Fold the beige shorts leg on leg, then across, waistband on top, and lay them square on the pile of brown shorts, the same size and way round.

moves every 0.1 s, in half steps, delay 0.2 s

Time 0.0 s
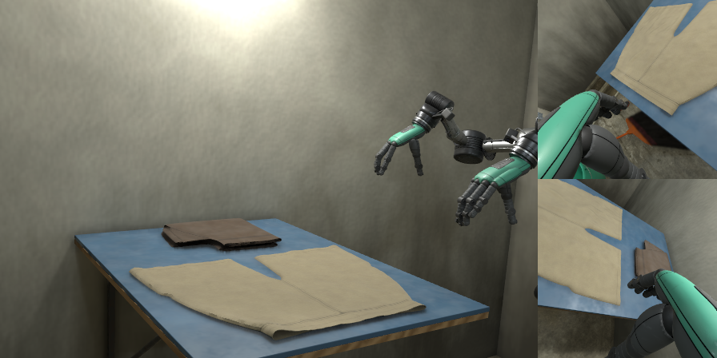C509 R598557660500600500401500485096t515488623i521606624m504606625r487607622l472604602e669544727 L618565549499600500599501515096t515512623i521394624m504394625r488393622l472396602e701561508

hold
B502497502
B506490507
B512481515
B518472522
B524463528
B529456534
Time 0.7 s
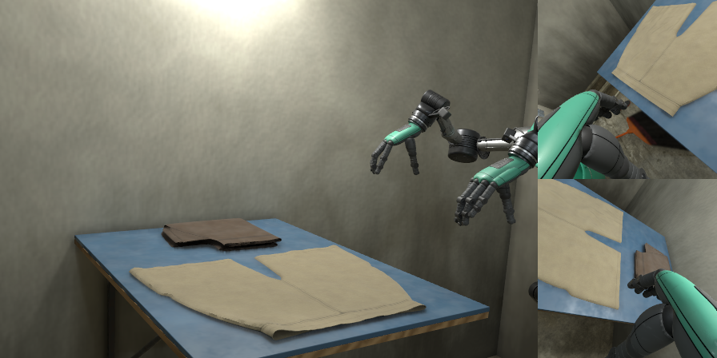C509 R592557660499600500402499481096t515488623i521606624m504606625r487607622l472604602e659544731 L616565550499600500598501519096t515512623i521394624m504394625r488393622l472396602e700561513

B532451538
B535447541
B537444543
B537444544
B536445543
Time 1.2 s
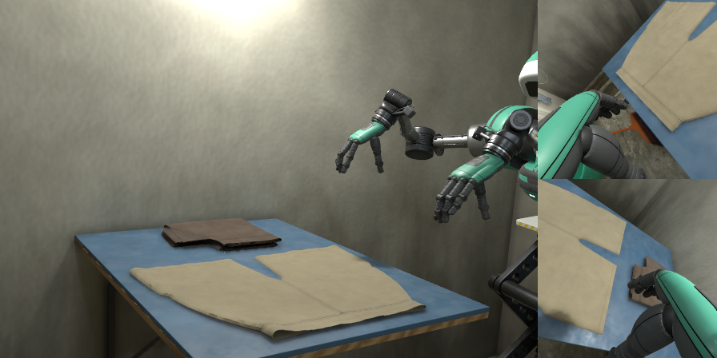C509 R565557662499600500405499467096t515488623i521606624m504606625r487607622l472604602e622544741 L605565557499600500595501533096t515512623i521394624m504394625r488393622l472396602e693561531

B535448541
B532452538
B528458533
B523465527
B517473521
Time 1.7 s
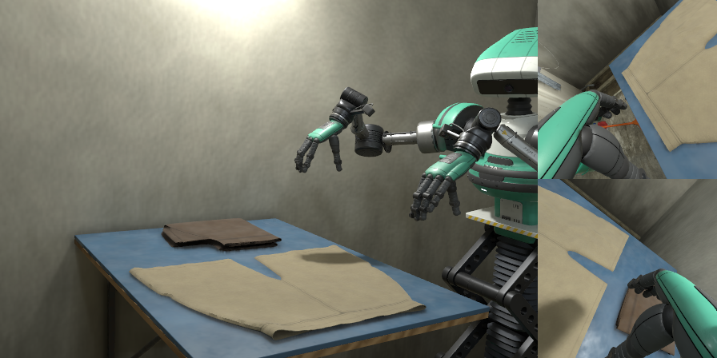C509 R538558660500600499411500454096t515488623i521606624m504606625r487607622l472604602e584544746 L593565561499600500589501546096t515512623i521394624m504394625r488393622l472396602e685561548

B511482514
B505491507
hold
hold
hold
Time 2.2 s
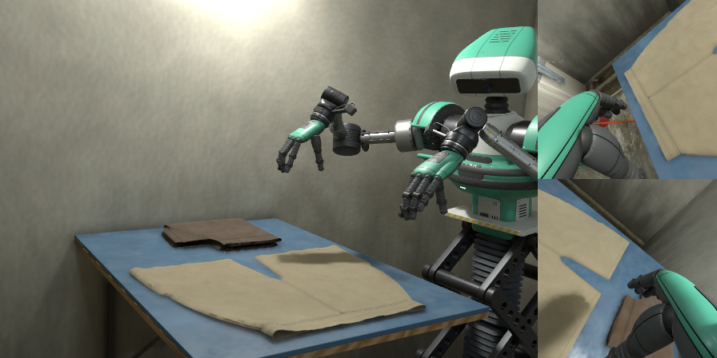C509 R530558658500600499413500450096t515488623i521606624m504606625r487607622l472604602e572544746 L589565562499600500587501550096t515512623i521394624m504394625r488393622l472396602e682561554

hold
hold
R498504501 L498502501
R500514500e498512501 L500514500e494522502
R501530497e493528500 L502532499e489546502
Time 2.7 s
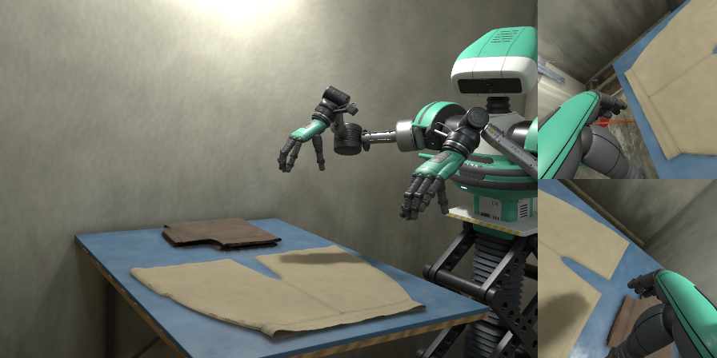C509 R530558658500600499413500450096t515488623i521606624m504606625r487607622l472604602e572544746 L589565562499600500587501550096t515512623i521394624m504394625r488393622l472396602e682561554

R499548498502500499500e491544501 L499550498501500497500e487564501
R496556498e492548503 L496556498e488566500
R497552499e492546503 L497552499e492562498
R500542500e491546501 L501542502e491556497
R503538501e491544501 L503538501e490554495
